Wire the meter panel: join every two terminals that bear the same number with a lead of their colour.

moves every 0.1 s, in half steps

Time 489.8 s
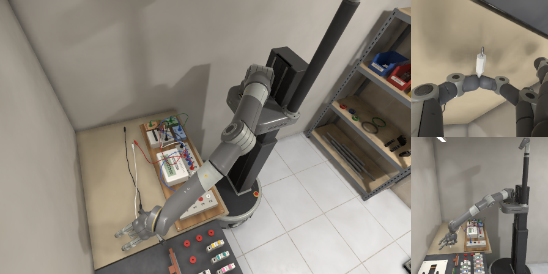C550 R461760333462590521432488428000t500489659i530597675m500508661r470593677e550652379

Ri500497501
Rr500502499
hold
hold
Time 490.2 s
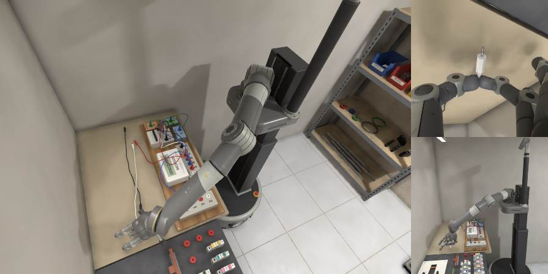C550 R460760333461590521432488428000t500489659i530594677m500508661r470593676e550652379

R495514505
R488530512r500501500
R485536516
R486532512
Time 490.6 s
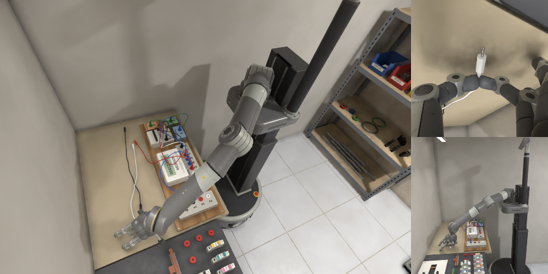C550 R459765335462590521432488428000t500489659i530594677m500508661r470594676e548656380

R493518507
Rm500484489
R500506502t500512492m500481487
Rt500513491m500478485
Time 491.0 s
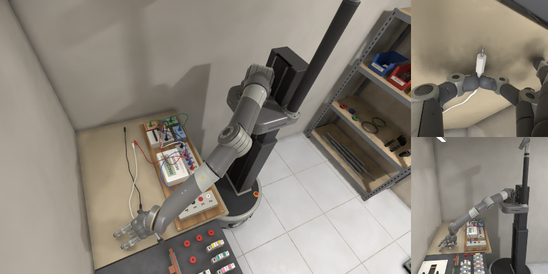C550 R457768335461590520432486428000t500489659i530596676m500508661r470595676e548656380

Rt500515490m500476483
Rt500516489m500474481
Rt500518487m500472478
Ri500499500
